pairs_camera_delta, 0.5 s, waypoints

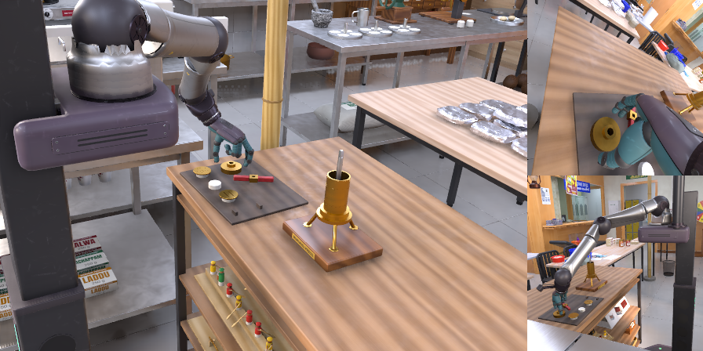R -95 -47 1641, -5 89 45, 99 10 -9, 73, tips 15 3 125, 24 90 126, 7 91 125, -10 41 66, -21 39 60. Base. Camera 750, 5 -89 -45

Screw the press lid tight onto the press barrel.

position x=-1 y=+18 z=+9 rotation rx=+0.1 ry=+0.0 rz=+0.0 grip=+1 thumb thumb_x=+0 thumb_y=+0 thumb_z=-1 index index_x=+0 index_y=+0 index_z=+0 middle middle_x=+0 middle_y=+0 middle_z=+0 ring ring_x=+0 ring_y=+0 ring_z=-1 little little_x=+0 little_y=+0 little_z=+0 | base forward=+0 left=+0 turn_left=+0.0
